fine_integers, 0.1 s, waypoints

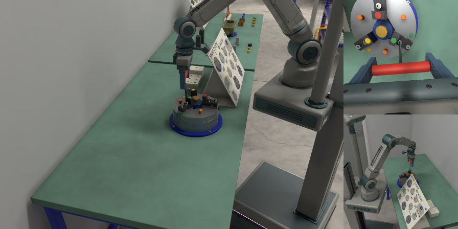R 374 451 1079, 1 1 -100, -48 88 0, 95. Base. Camera -357 1366 1679, 56 -62 -55, -76 -65 -4
37449,45136,107878,-7801,30336,53,9511,0,0,0

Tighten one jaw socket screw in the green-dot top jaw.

37534,45103,107760,-6738,30589,44,8524,3,7,4
